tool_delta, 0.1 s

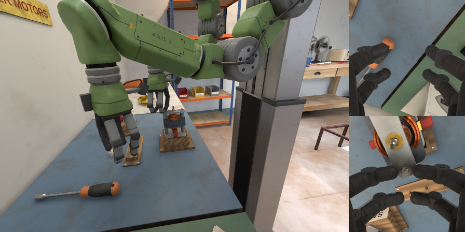R -67 212 580, 1 100 0, -21 0 -98, 16, tips 18 -17 131, 18 15 131, -18 11 130, -18 -11 130. L -136 193 307, 0 100 0, 63 0 -77, 45, tips 18 30 146, 18 -31 147, -18 -30 146, -18 30 147. Base. Camera 1174, -2 37 93, 100 6 0

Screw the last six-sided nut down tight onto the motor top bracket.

R501503500500499486499t500502500i500501500m500503501r500497501 L500500500500500500499t500499500i500501500m500501500r500500500 B500500500
